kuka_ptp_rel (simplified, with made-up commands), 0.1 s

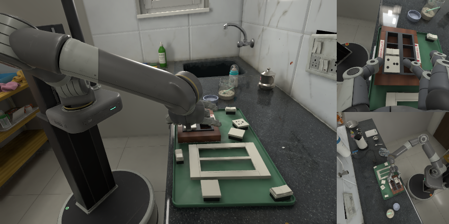R joints 48 57 66 98 -29 78 -43, 540 145 72, -32 65 -70, 84 53 11, 53, tips 0 -39 176, 30 103 173, 0 38 178, -30 103 172. Torso joints 684. Base. Camera 864 -397 444, -54 70 -46, 82 57 -9

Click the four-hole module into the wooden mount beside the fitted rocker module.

PTP_REL {A1 0.60, A2 -0.66, A3 0.15, A4 0.51, A5 0.91, A6 -0.68, A7 1.30}
GRIP(42.1)
SET_thumb({thumb_x 0.0, thumb_y -2.2, thumb_z 0.0})
SET_middle({middle_x 0.0, middle_y 1.9, middle_z 0.0})
